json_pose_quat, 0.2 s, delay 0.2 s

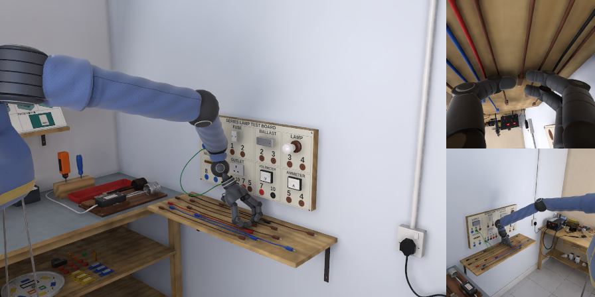R 873 -608 830, -6 -54 -84, 90 -39 19, 15, tips 0 -19 158, 15 18 160, -15 18 160. Base. Camera -831 -1059 1577, 92 31 -24, 32 -95 -1
{"arm": {"position": [0.873, -0.608, 0.830], "rotation": [0.224, 0.816, 0.505, -0.172], "gripper": 0.015, "thumb": [0.000, -0.019, 0.158], "index": [0.015, 0.018, 0.160], "middle": [-0.015, 0.018, 0.160]}, "base": [0.000, 0.000, 0.000]}

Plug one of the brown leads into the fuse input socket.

{"arm": {"position": [0.872, -0.610, 0.827], "thumb": [0.000, -0.020, 0.158], "index": [0.015, 0.018, 0.161], "middle": [-0.015, 0.017, 0.160]}}
